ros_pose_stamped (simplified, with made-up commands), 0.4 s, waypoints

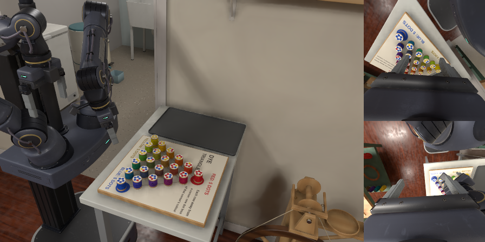R 220 -240 371, 0 0 -100, 0 100 0, 110. L 316 -91 189, 16 13 -98, -68 73 -1, 80. Base. Camera 813 -786 791, -27 79 -55, 94 35 4
right_pose: {position: {x: 0.2195, y: -0.2404, z: 0.3708}, orientation: {x: 0.000, y: -1.000, z: 0.000, w: 0.001}}
right_gripper: {position: 0.1100}
left_pose: {position: {x: 0.3163, y: -0.0906, z: 0.1893}, orientation: {x: -0.364, y: 0.926, z: 0.033, w: 0.097}}
left_gripper: {position: 0.0800}
base: {forward: 0.0000, left: 0.0000, turn_left: 0.000}

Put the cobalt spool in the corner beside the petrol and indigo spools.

right_pose: {position: {x: 0.2195, y: -0.2404, z: 0.3708}, orientation: {x: 0.000, y: -1.000, z: 0.000, w: 0.000}}
left_pose: {position: {x: 0.3105, y: -0.0848, z: 0.1956}, orientation: {x: -0.364, y: 0.926, z: 0.035, w: 0.097}}
